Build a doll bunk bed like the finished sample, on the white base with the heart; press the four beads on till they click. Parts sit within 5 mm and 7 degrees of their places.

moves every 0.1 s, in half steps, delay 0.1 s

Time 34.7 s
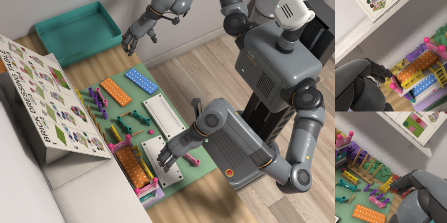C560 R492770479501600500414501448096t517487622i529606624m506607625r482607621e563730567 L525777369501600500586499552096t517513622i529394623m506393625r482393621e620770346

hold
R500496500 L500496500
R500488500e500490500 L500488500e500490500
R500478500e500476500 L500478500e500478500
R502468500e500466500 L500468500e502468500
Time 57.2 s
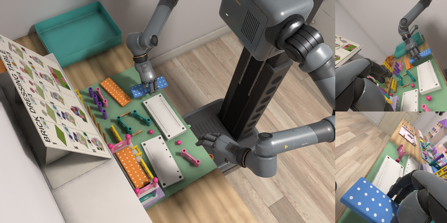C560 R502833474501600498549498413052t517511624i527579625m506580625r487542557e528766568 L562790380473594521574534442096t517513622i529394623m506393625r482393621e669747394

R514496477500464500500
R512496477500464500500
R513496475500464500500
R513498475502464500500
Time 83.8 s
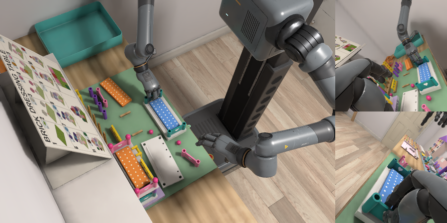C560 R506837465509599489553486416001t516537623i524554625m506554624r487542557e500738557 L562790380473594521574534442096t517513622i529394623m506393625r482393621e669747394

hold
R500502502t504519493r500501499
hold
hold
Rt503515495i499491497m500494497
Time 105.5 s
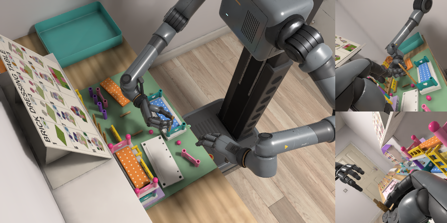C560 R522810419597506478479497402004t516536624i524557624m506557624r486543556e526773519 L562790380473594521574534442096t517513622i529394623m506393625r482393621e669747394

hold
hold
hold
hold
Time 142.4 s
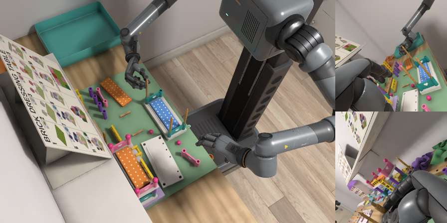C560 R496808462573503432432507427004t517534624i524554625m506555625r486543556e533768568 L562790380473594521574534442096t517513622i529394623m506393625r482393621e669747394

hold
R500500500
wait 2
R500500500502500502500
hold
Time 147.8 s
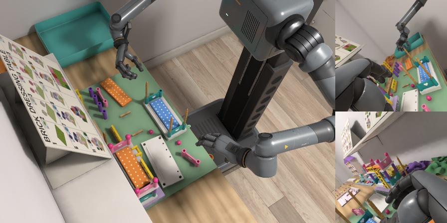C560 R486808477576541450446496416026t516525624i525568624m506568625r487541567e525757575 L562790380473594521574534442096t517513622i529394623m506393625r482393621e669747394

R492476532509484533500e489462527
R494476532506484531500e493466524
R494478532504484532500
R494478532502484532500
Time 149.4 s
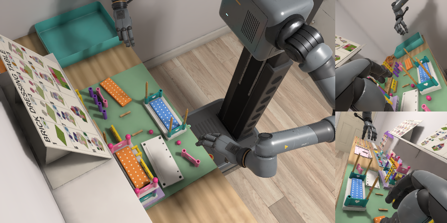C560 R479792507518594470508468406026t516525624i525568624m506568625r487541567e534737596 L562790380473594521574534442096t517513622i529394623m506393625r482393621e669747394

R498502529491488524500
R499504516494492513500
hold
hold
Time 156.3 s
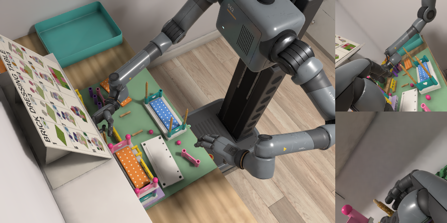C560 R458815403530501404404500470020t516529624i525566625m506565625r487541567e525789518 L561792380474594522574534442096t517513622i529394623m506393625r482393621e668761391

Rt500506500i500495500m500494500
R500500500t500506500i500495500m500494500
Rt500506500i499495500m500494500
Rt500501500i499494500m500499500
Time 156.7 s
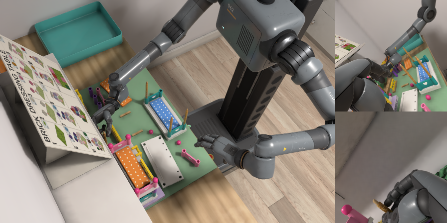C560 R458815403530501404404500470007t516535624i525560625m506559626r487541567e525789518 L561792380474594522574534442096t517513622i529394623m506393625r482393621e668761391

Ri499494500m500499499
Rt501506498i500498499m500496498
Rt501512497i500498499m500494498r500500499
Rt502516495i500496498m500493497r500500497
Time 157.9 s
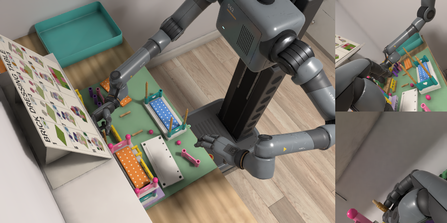C560 R458810403530501404404500470004t516537624i524558624m506557625r487541559e523788521 L561792380474594522574534442096t517513622i529394623m506393625r482393621e668761391

R509460515500494500500
R520460531500490500500
R534462548500488500500r500501499
R549466564500486500500
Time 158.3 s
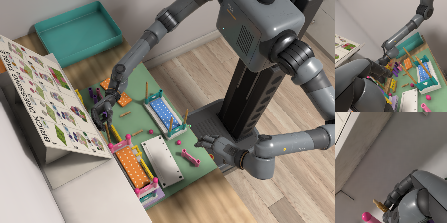C560 R462802407534501406406500466004t516537624i524558624m506557625r487542558e518786531 L561792380474594522574534442096t517513622i529394623m506393625r482393621e668761391

R558470574500482500500
R562476577500482500500
R562478577498482500500e525494585
R563482579498480500500
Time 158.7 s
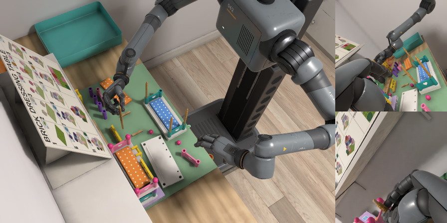C560 R476795426546502411411500454004t516537624i524558624m506557625r486542557e518782556 L561792380474594522574534442096t517513622i529394623m506393625r482393621e668761391

R561486582498480500500
R561488582498482500500t503520493m500488494
R561490580498482500500
R561492580500480500500e549488562
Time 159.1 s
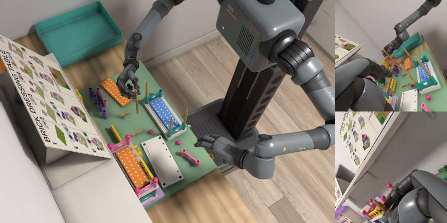C560 R489793441556501417417500444004t516537624i524558624m506557625r486542557e526781568 L561792380474594522574534442096t517513622i529394623m506393625r482393621e668761391

R561494582500482500500e549484560
R561496582498482500500e554486557
R559500580498482500500e554486548
R551504571498484500500
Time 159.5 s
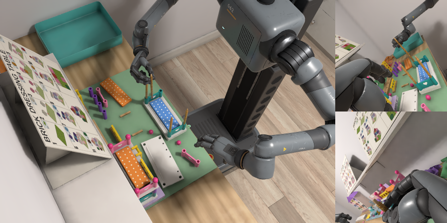C560 R504792460567501426426501433004t517537624i524558625m506557625r486542557e539776584 L561792380474594522574534442096t517513622i529394623m506393625r482393621e668761391

R545506560498486500500
R531512545498488500500
R520514531498490500500
R509510516
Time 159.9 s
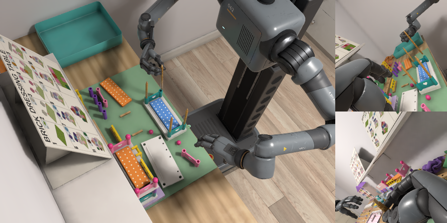C560 R512794471573501432432500427004t517537624i524558625m506557625r486542557e547775589 L561792380474594522574534442096t517513622i529394623m506393625r482393621e668761391

hold
hold
hold
R496510503497500505500
R493520504493500507500
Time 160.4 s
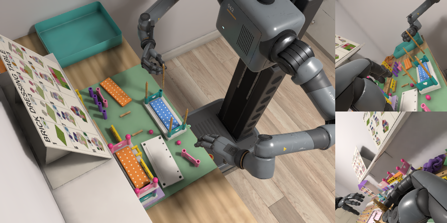C560 R513795471574501433433499426004t517537624i524558625m506557625r486542557e548776589 L561792380474594522574534442096t517513622i529394623m506393625r482393621e668761391

R494516501493500505500
hold
hold
hold
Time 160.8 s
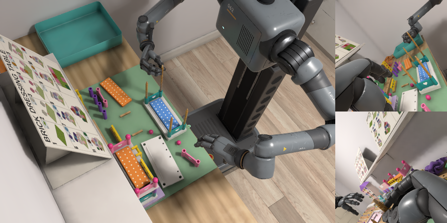C560 R512797472574501433433494426004t517537624i524558625m506557625r486542557e549779587 L561792380474594522574534442096t517513622i529394623m506393625r482393621e668761391

hold
R500500500502500500500
R500502500
R500504500
R500504500
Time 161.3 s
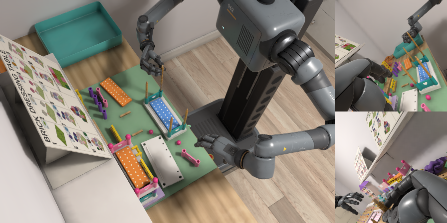C560 R512798472574501433433495426004t517537624i524558625m506557625r486542557e549778587 L561792380474594522574534442096t517513622i529394623m506393625r482393621e668761391

R500504500
R500504500
R500506500
R500506500
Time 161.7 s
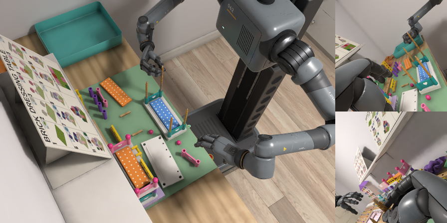C560 R512799472574501433433495426004t517537624i524558625m506557625r486542557e549779586 L561792380474594522574534442096t517513622i529394623m506393625r482393621e668761391

R500508500
R500512502
R500512502
R500512500
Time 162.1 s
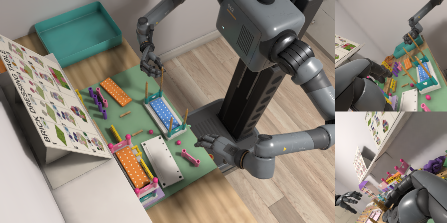C560 R512800472574501433433495426004t517537624i524558625m506557625r486542557e549779586 L561792380474594522574534442096t517513622i529394623m506393625r482393621e668761391

R500510500
R500512500
R500512500
R498512500e494500499
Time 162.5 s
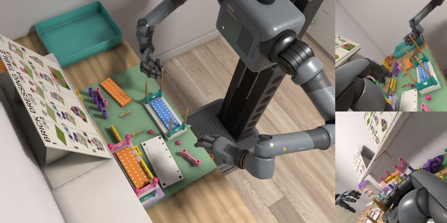C560 R512803472574501433433495426004t517537624i524558625m506557625r486542557e549780585 L561792380474594522574534442096t517513622i529394623m506393625r482393621e668761391

R498510500e494500499
R500510500
R500512500500500502500
R500512500
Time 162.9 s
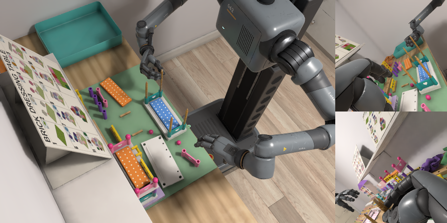C560 R512805472574501433433495426004t517537624i524558625m506557625r486542557e549781584 L561792380474594522574534442096t517513622i529394623m506393625r482393621e668761391

R500510500
R500510500
hold
R500504500
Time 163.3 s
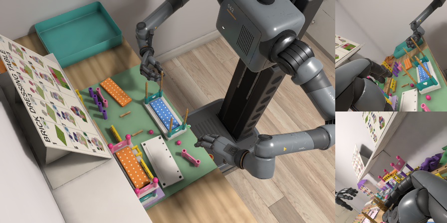C560 R511808472574501433433495426004t517537624i524558625m506557625r486542557e549782583 L561792380474594522574534442096t517513622i529394623m506393625r482393621e668761391

hold
R500500500
hold
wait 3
R502502498502500500500t501519493m500488493
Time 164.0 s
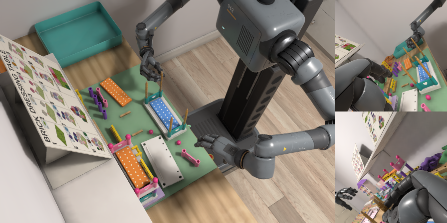C560 R511808472574502433433495426004t517537624i524558625m506557625r486542557e549782583 L561792380474594522574534442096t517513622i529394623m506393625r482393621e668761391

R502504498
R500506500
R500506500
R500504500
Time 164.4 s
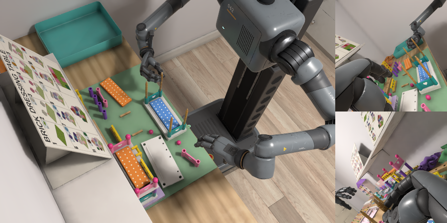C560 R512809472574502433433496426004t516537624i524558624m506557625r486542557e549782583 L561792380474594522574534442096t517513622i529394623m506393625r482393621e668761391

R500504500
R500508500
R500500500
hold
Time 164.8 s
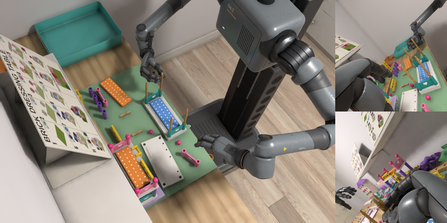C560 R512809471574502433433495426004t516537624i524558624m506556625r486542557e549783583 L561792380473594522574534442096t517513622i529394623m506393625r482393621e668761391

hold
hold
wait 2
R500496502
R500492502
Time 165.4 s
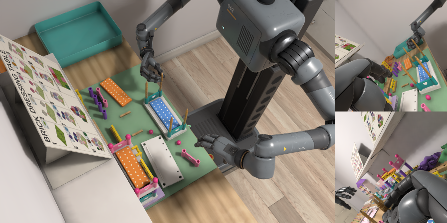C560 R512809472574502433433496426004t516537624i524558624m506557625r486542557e549782583 L561792380474594522574534442096t517513622i529394623m506393625r482393621e668761391

R500492500
hold
hold
hold
R500500500498500498500
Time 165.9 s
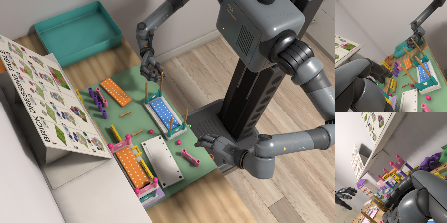C560 R512808472574502433433496426004t516537624i524558624m506556625r486542557e549782583 L561792380474594522574534442096t517513622i529394623m506393625r482393621e668761391

R498502502496500499500
R498502502496500499500
R500500500
hold
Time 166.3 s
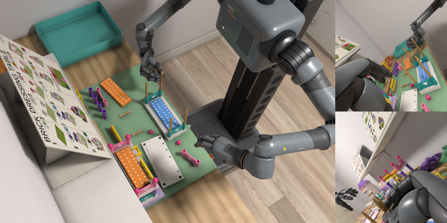C560 R511808472574500433433494426004t516537624i524558624m506556625r486542557e550783583 L561792380474594522574534442096t517513622i529394623m506393625r482393621e668761391

hold
hold
R502500500498500500500
hold
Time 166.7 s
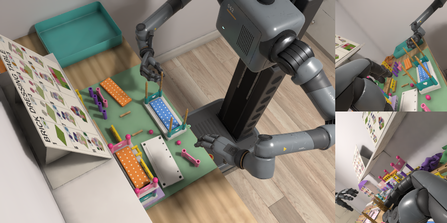C560 R512808472574499433433494426004t516537624i524558624m506556625r486542557e550783582 L561792380474594522574534442096t517513622i529394623m506393625r482393621e668761391

R500500500
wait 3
R500500498
R500500498502500500500
R500504500
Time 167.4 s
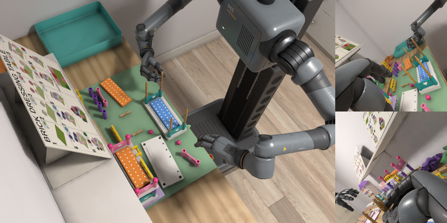C560 R512808471574499433433494426004t516537624i524558624m506556625r486542557e550783582 L561792380474594522574534442096t517513622i529394623m506393625r482393621e668761391

R500506500
R500506500
R500504500
R500504500
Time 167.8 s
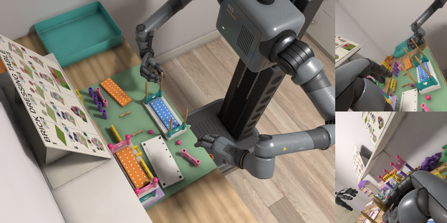C560 R512809471574500433433494426004t516537624i524558624m506556625r486542557e550784582 L561792380474594522574534442096t517513622i529394623m506393625r482393621e668761391

R500506500
R502510500
R502512500
R500512500
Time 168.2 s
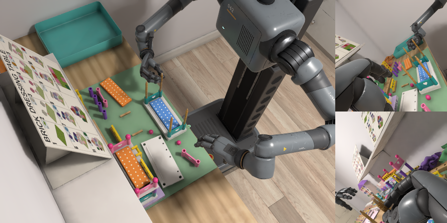C560 R512811471574500433433494426004t516537624i524558624m506556625r486542557e550785581 L561792380474594522574534442096t517513622i529394623m506393625r482393621e668761391

R498510500
R500510500
R500508500
hold
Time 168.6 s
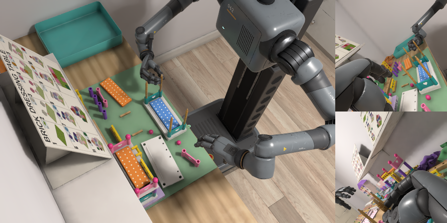C560 R512813471574499433433494426004t516537624i524558624m506556625r486542557e550785580 L561792380474594522574534442096t517513622i529394623m506393625r482393621e668761391

R500500500
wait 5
Rt501516495i500493498m500491496
R500500502t500506498i500497499m500496498
Rt500499500i500501500m500501500
Rt500499500i500501500
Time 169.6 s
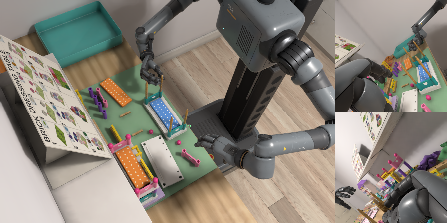C560 R512813471574500433433494426004t516536624i524558625m506557625r486542557e550785580 L561792380474594522574534442096t517513622i529394623m506393625r482393621e668761391

Rt500499500i500502500m500502500
Rt500498500i500502500m500502500
Rt500494500i500505500m500505500r500500501
Rt500490499i501510500m500509500r500499505
Rt500492499i501507500
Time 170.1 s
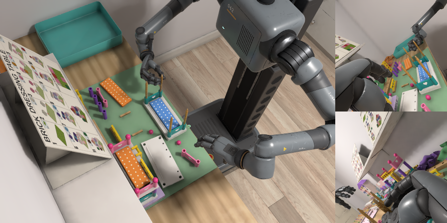C560 R512813472574500433433494426012t516533624i525562625m506560625r486542557e550785580 L561792380474594522574534442096t517513622i529394623m506393625r482393621e668761391

Rr500499505
Rt500499500r500499505
hold
Rr500499503
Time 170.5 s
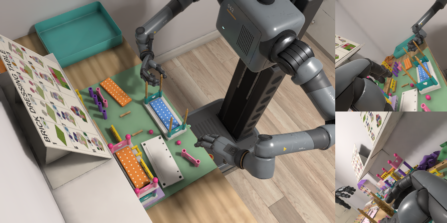C560 R512813472574500433433494426027t516525624i525568625m506568625r487541565e550785580 L561792380474594522574534442096t517513622i529394623m506393625r482393621e668761391

hold
hold
R486500513t501496500i500503500m500504500
R474500524
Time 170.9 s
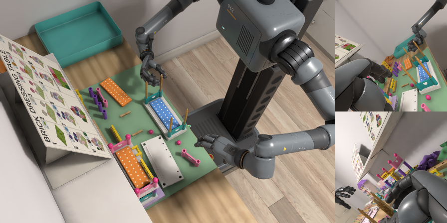C560 R511813472574500433433494426028t516525624i526569625m506569625r487540567e550785580 L561792380474594522574534442096t517513622i529394623m506393625r482393621e668761391

R465498527505496507500i500503500
R458496523513492514500t500499500
R449496510518488519500
R449496498519484525500
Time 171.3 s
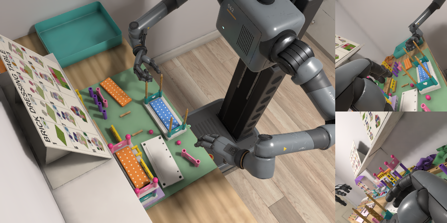C560 R503813477576509436436495423034t517522624i526572625m506572625r487540567e546783581 L561792380474594522574534442096t517513622i529394623m506393625r482393621e668761391

R447496488520484527500
R447496482520484527500
R451496477520486529500
R452494475520486529500e438472474
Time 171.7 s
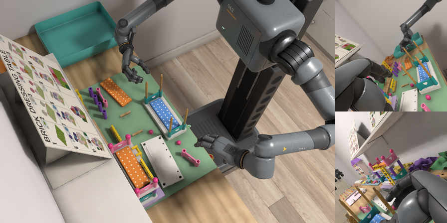C560 R492814475579532448447495415034t517521624i526572625m506572625r487540567e532779577 L561792380474594522574534442096t517513622i529394623m506393625r482393621e668761391

R454494472518484529500e439474469
R454496472516484531500e444478464
R455498470516486531500
R455496470514486530500
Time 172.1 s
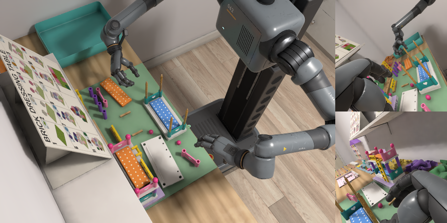C560 R482814469575556463458496409034t517521624i526572625m506572625r487540567e519774571 L561792380474594522574534442096t517513622i529394623m506393625r482393621e668762391

R457496468514484530500
R457496468513484532500
R459498467513486534500
R461500467511486533500
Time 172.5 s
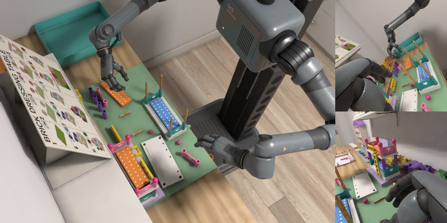C560 R472814463563574478470497405034t517521624i526572625m506572625r487540567e510770561 L561792380474594522574534442096t517513622i529394623m506393625r482393621e668761391

R461500467509484533500
R461500467509484533500
R461500467509486533500
R461502467507486533500
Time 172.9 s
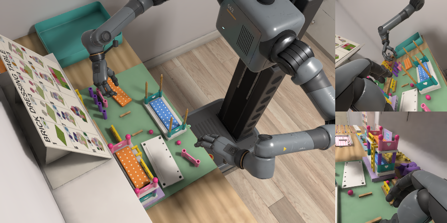C560 R461815455543590492484499401034t517521624i526572625m506572625r487540567e503766549 L561792380474594522574534442096t517513622i529394623m506393625r482393621e668761391

R463502467505484534500
R463504467505484534500
R463508467505486534500
R467510468503486534500
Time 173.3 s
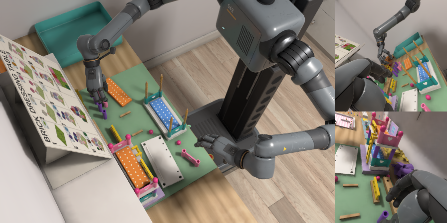C560 R452816448520598499496500400034t517521624i526572625m506572625r487540567e500763540 L561792380474594522574534442096t517513622i529394623m506393625r482393621e668761391

R472512473500486533500
R479516478499488527500
R487512488499494515500
hold
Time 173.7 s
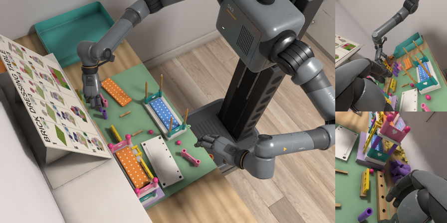C560 R447819444502600500504500400034t517521624i526572625m506572625r487540567e499764535 L561792380474594522574534442096t517513622i529394623m506393625r482393621e668761391

R498500502500500502500
R500500502
hold
R502502500
R508518498
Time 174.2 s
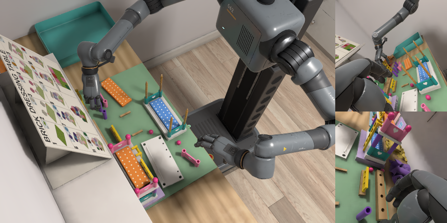C560 R447819444501600500504500400034t517521624i526572625m506572625r487540567e499764535 L561792380474594522574534442096t517513622i529394623m506393625r482393621e668761391

R515536495e506508499
R523548493
R527550491
R523548491
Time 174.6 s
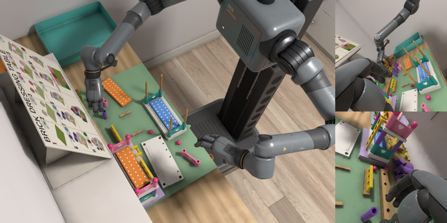C560 R450826443501600500504500400034t517521624i526572625m506572625r487540567e501765535 L561792380474594522574534442096t517513622i529394623m506393625r482393621e668761391

R511542496
R504534499
R502526500
R500514502
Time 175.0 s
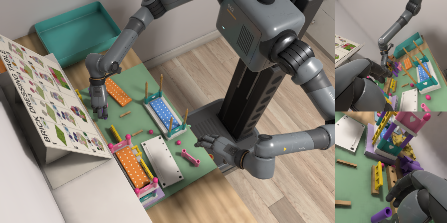C560 R453836442501600500504500400034t517521624i526572625m506572625r487540567e503770533 L561792380474594522574534442096t517513622i529394623m506393625r482393621e668761391

hold
hold
hold
Rt500506500i499495500m500494500
hold
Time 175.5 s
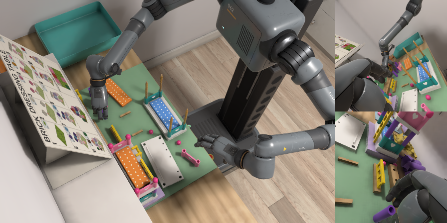C560 R453837442501600500504500400034t517521624i526572625m506572625r487540567e503770533 L561792380474594522574534442096t517513622i529394623m506393625r482393621e668761391

Rt500506500i499494500m500494500
Rt500505500i499494500m500494500
Rt500504500i499494500m500494500
Rt500505500i499494500m500494500
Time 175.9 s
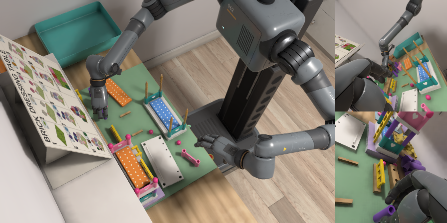C560 R453837442501600500504500400018t517529624i525564625m506564625r487540567e503770533 L561792380474594522574534442096t517513622i529394623m506393625r482393621e668761391

Rt500505500i499494500m500494500
Rt500505500i499494500m500494500
Rt500502499i500498499m500498499
R500500500t500506498i500497499m500497498r500500499
